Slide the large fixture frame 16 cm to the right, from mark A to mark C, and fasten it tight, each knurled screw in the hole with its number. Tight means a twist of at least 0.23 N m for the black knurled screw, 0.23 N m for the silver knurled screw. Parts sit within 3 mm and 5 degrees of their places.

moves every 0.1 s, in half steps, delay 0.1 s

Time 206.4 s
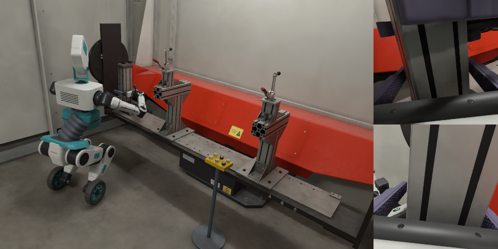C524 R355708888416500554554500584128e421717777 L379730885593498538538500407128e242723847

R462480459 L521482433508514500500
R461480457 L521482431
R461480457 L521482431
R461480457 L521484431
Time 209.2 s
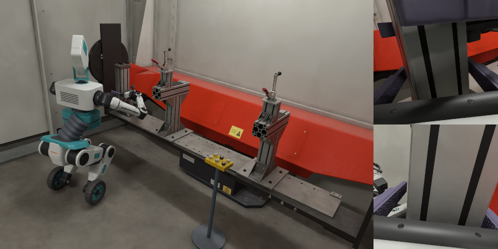C524 R350708880415499552552500585128e423718772 L374730878591497540540501409128e237722846

R461484450 L522486429
R461484450 L522486429
R461484450507486498500 L521486427508514500500
R462484448 L521486427
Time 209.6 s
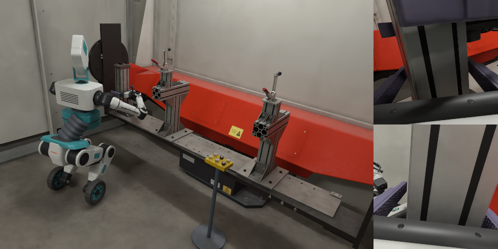C524 R349708879415499552552500585128e424718771 L373730877591497541541501409128e237722846

R459486450 L521486427
R461486450 L521486427
R460486448 L521486427
R458486445 L519486424
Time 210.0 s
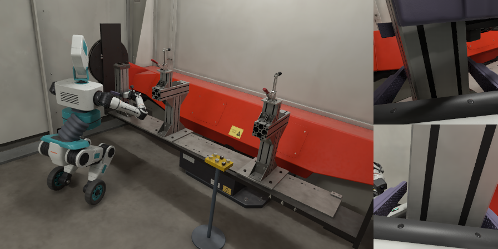C524 R349708878414499552552500586128e424718771 L372730876591497541541501409128e236722846

R460486446509486499500 L521486425
R460486448 L521486427
R461486450 L523486427
R463486451
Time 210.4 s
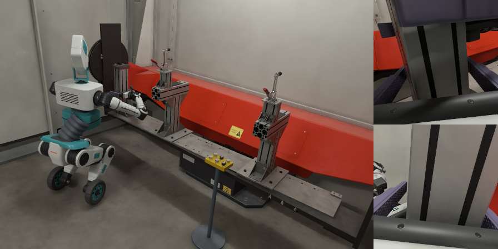C524 R348708877414499551551500586128e424719770 L371730875591497542542501409128e235722845

hold
hold
hold
R482494478504494499500 L514492467502508501500
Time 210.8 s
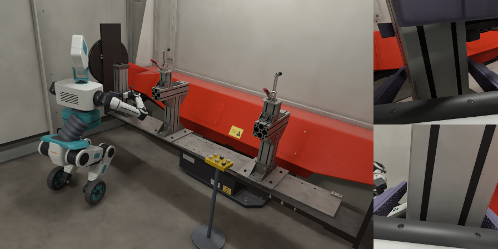C524 R347708876414499551551500586128e425719769 L371730874591497542542502409128e235722845

R499502497500500500500 L504496495500500500500
R505504506501506498500 L495500503502486501500
R512504510503512499500 L487502502502472501500
R512502514502518501500 L477504499500458500500
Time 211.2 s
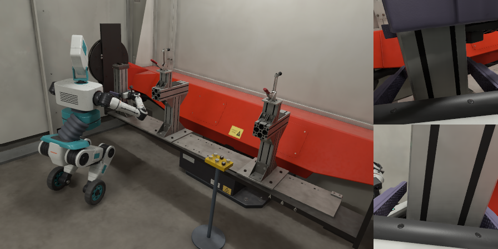C524 R348708877416500554554500584128e424719769 L370730874587497550550501413128e237723845

R511502518500520500500 L476502497500448500500e560544481
R514502517500520500500 L477504493500442500500
R518500516500522500500 L480504490500440500500
R521500513498522499500 L484504485500440500500
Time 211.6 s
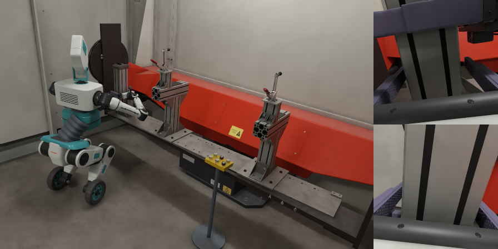C524 R351709881425499566566500575128e426719766 L365731874560497580580501440128e249732841

R519500512498520499500 L486504483498444499500
R515502511500516500500 L491504482498452499500
R514502509500512500500 L497502484500462500500
R508500502500508500500 L499500489500478500500
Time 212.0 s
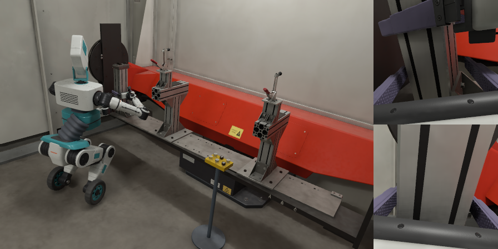C524 R355709883435500576576500565128e429716764 L362732870525498597597500475128e272741828

hold
hold
hold
hold
R510498507500502500500 L511500499498504499500
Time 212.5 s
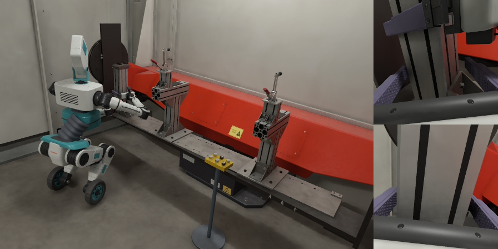C524 R355709883437500577577500563128e430714763 L362732869519498598598500481128e278742825

R521496515500504500500 L519500500498508499500
R532496518500506500500 L524500497500510500500
R541496523502510501500 L531500495501512498500
R549496526502514501500 L534500492501512498500
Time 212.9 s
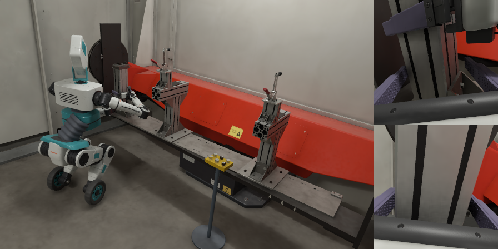C524 R355709884435501576576500565128e430715764 L362732869520498598598500480128e278742825

R556496528502516501500 L540500492498514499500
R559496531 L543500490498516499500
R563496532504516501500 L547500491
R565496533 L549500492501518498500
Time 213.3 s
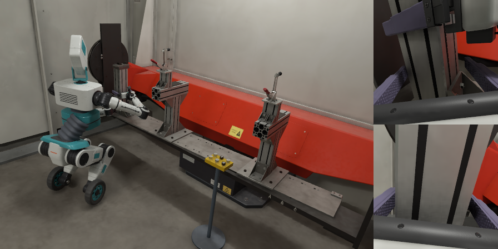C524 R355709884436501577577500564128e429715764 L363732870520499598598500480128e278742825

R565496533502516501500 L549498490
R567496535 L550498493
R568496536 L550498493498520499500
R572496539 L554498494
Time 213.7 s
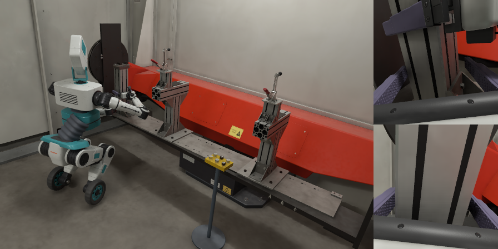C524 R356709884436501577577500564128e429715764 L363732871519498598598500481128e279741825

R572496539 L554498494
R572496539502518501500 L554498494
R572496539 L554498494
R574496540 L554498494
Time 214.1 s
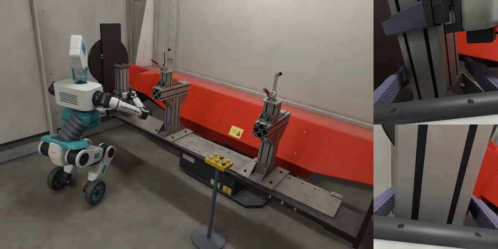C524 R357709886436501577577500564128e429715764 L365732872519499598598500481128e280741825

R574496540 L554498494501522498500
R574496540 L556498494
R575496540502520501500 L556498494498522499500
R575496540 L557498492
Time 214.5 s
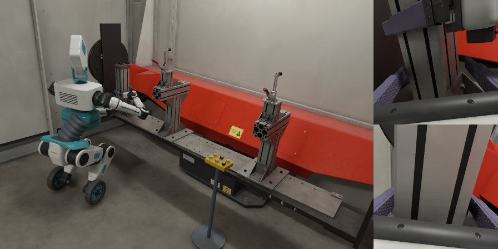C524 R358709887436501577577500564128e428716765 L366732873520498598598500480128e280740825

R575496540 L557498492
R575496540 L557498492
R577496541 L557498492501522498500
R577496541 L557498492
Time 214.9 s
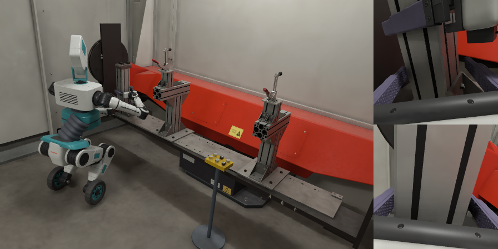C524 R360709888436501577577500564128e428716766 L367732875520498598598500480128e281740826

R577496541504520501500 L557498492
R577496541 L557498491
R577496541502520501500 L557498491498522499500
R577496541 L557496491
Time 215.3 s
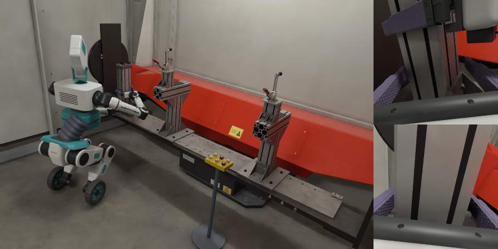C524 R361709890436501577577500564128e427717766 L368732876521498598598500479128e281739826

R577496541 L557496491
R578496539 L558496489
R578496539502522501500 L558496489
R578496539e506488500 L558496489501520498500
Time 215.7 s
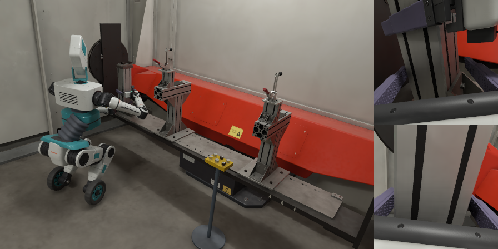C524 R363709891437501578578500563128e427717767 L370732878522499598598500478128e282739826

R577496541e504490501 L558496489
R577496541e503492503 L558496489
R578496539e502496501 L559496487498522499500
R580496539e502494501 L559496487
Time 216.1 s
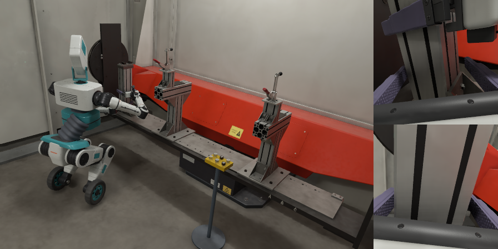C524 R364709892437501578578500563128e427716768 L371732879522498598598500478128e283738827

R578496539e504492501 L559496487
R578496539 L557496486501520498500
R578496539504522501500 L557496486
R579496537 L557496484
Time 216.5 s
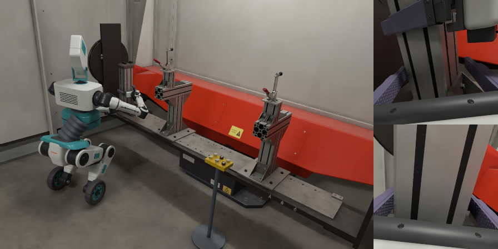C524 R365709894438501578578500562128e427716769 L372732880523499597597500477128e283738827

R577496536 L557496484
R577496536 L555496484
R575496536 L556496482
R575496536 L556496482501520498500
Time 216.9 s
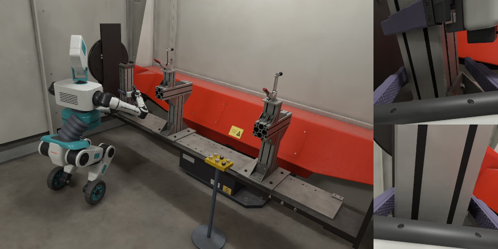C524 R367709895438501579579500562128e426716769 L374732881524499597597500476128e284737827

R575496536 L554496481
R575496534502520501500 L554496481
R575496534 L554496481
R575496534 L554496481
